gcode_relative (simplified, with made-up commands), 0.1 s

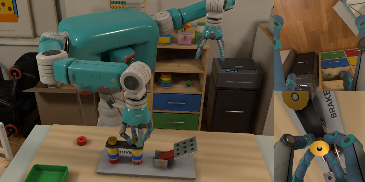R 608 -206 109, 0 -1 -100, 23 97 -1, 23, tips 0 -18 123, 18 0 123, 0 19 122, -19 0 122. L 352 322 183, 0 0 -100, 0 -100 0, 126, tips 0 73 123, 73 0 123, 0 -73 123, -73 0 123. Camera 1215 -562 684, -75 44 -50, 52 86 -2

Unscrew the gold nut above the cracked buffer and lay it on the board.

T1 G91 G1 X-0.9 Y0.1 Z1.0 A0.3 B0.2 C11.5 S8.8
T1 M100 (index) -1.1 0.0 -0.1
T1 M100 (ring) -1.4 0.0 0.7
